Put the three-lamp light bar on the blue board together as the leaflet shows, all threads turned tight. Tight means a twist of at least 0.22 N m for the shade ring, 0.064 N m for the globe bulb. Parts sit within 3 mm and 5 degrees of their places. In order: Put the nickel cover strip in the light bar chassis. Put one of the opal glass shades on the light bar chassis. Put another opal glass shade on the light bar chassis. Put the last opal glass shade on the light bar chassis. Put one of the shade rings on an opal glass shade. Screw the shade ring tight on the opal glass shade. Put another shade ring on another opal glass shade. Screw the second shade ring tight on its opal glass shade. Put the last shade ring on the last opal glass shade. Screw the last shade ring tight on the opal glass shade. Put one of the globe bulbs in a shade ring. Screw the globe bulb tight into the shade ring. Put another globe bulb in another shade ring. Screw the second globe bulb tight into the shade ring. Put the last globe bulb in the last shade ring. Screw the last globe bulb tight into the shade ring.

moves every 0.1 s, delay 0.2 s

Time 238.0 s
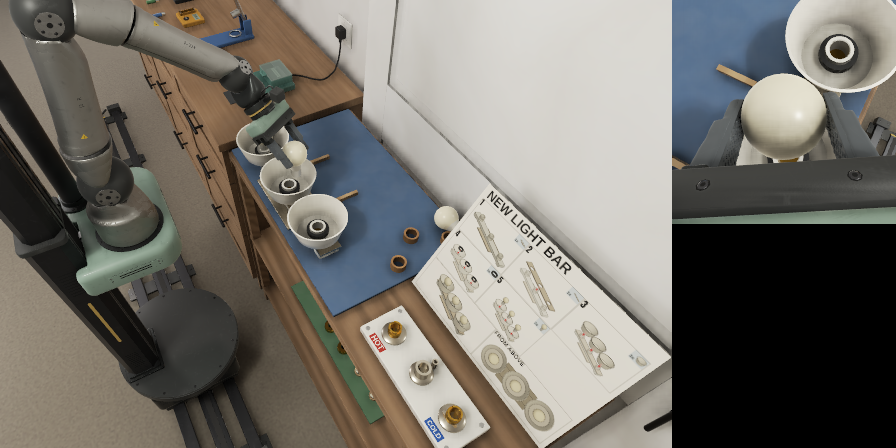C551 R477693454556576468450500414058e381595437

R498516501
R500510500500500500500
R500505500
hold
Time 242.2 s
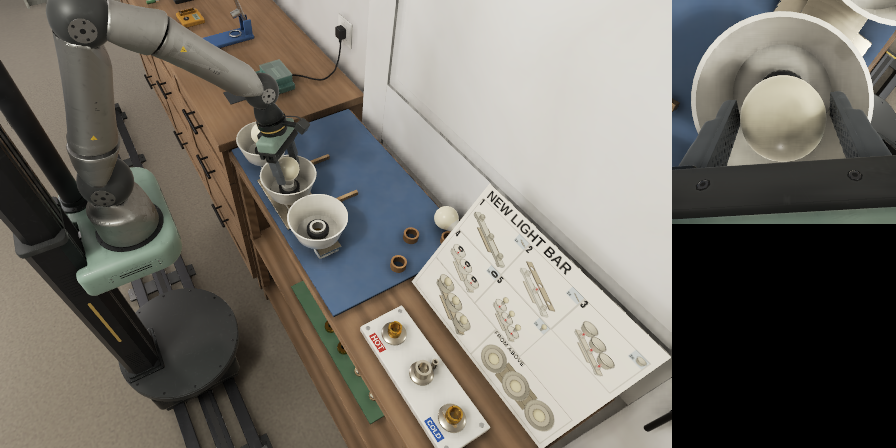C551 R471710458516598491463497407069e395598437

hold
R500500500501499501500
hold
R500500500500502500497
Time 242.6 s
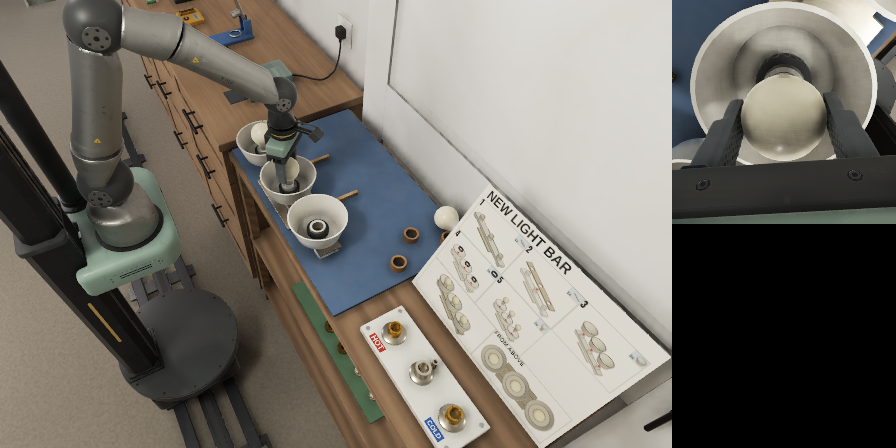C551 R471710459500600500468500405058e400599436

R500501500500512500500
R500501500500524500500
R500501500500537500500
R500501500500547500500
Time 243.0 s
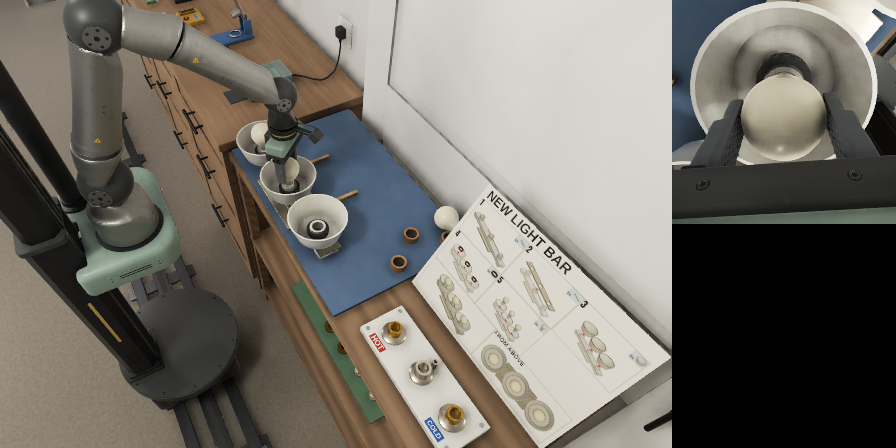C551 R471710459500600500461500408058e401599436

R500501500500551500500
R500501500500553500500
R500501500500553500500
R500501500500552500500
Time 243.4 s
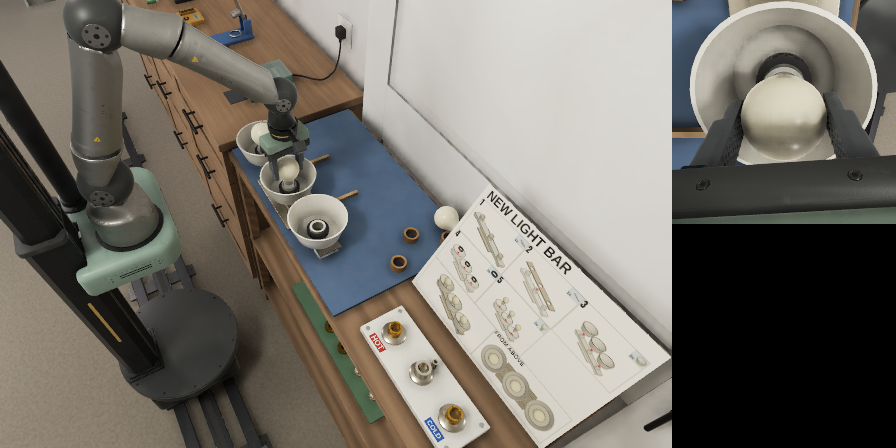C551 R471710459500600500412500452058e400599437

R500501500500552500500
R500501500500553500500
R500501500500553500500
R500501500500553500500
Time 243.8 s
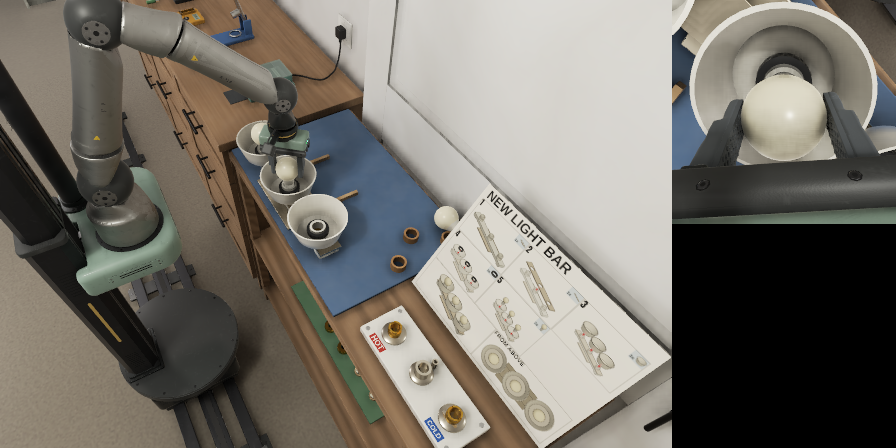C551 R471710459500600500405500531058e400599439

R500501500500552500500
R500501500500552500500
R500501500500553500500
R500501500500553500500
